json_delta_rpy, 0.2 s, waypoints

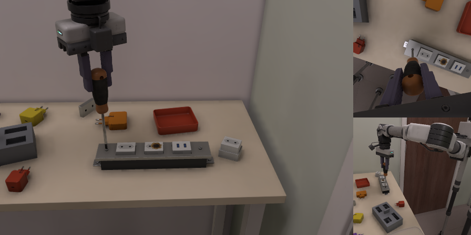R 707 29 199, 2 2 -100, 82 -57 0, 28. Base. Camera 208 -280 474, 81 24 -53, 30 -95 2

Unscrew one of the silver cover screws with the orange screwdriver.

{"arm": {"position": {"x": 1.1, "y": -0.8, "z": 4.0}, "rotation": {"roll": 0.5, "pitch": 0.2, "yaw": -23.0}, "grip": 0.17}, "base": {"forward": -0.2, "left": 0.0, "turn_left": 0.0}}
